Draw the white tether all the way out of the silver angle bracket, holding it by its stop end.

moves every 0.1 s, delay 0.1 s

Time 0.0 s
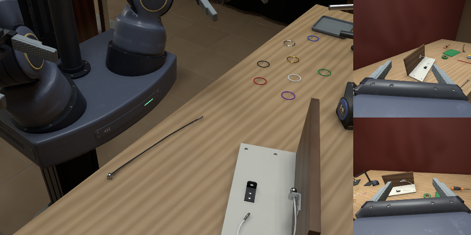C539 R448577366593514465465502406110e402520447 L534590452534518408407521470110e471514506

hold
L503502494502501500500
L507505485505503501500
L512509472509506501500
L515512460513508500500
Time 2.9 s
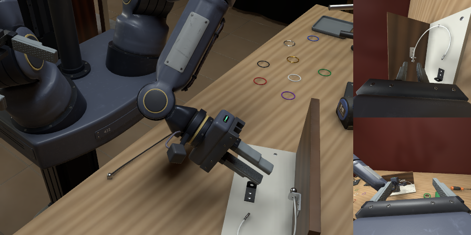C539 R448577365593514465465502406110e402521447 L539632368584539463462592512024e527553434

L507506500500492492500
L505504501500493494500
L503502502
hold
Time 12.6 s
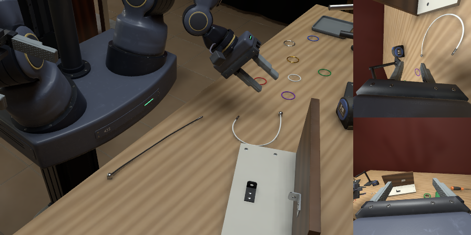C539 R448577366593513465465502406110e402520447 L555635449576562479441579517045e533529489

hold
L500500500
hold
hold
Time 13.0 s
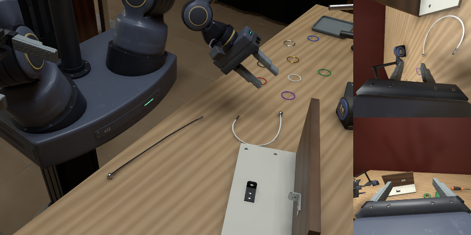C539 R448577366593514465465502406110e402520447 L555634449576562479441579517045e532528490

hold
hold
hold
hold
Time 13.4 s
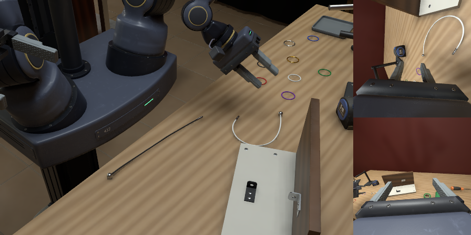C539 R448577366593514465465502406110e402520447 L555634449576562479441579517045e532528490

hold
hold
hold
hold
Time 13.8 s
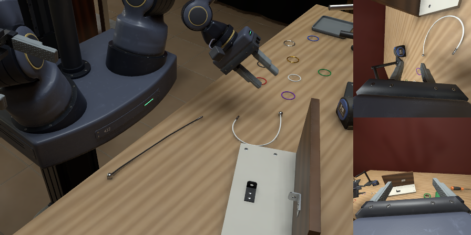C539 R448577366593514465465502406110e402520447 L555634449576562479441579517045e532528490

done
